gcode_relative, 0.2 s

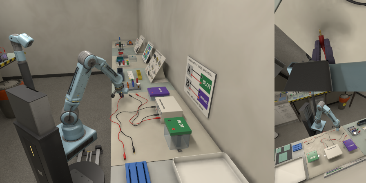R 512 -92 49, 33 8 -94, 24 -97 0, 11. Base. Camera -526 -983 749, 74 51 -44, 56 -83 -2

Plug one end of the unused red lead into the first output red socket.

G91 G1 X-6.2 Y-43.6 Z8.6 A0.1 B0.0 C-7.9 S0.0
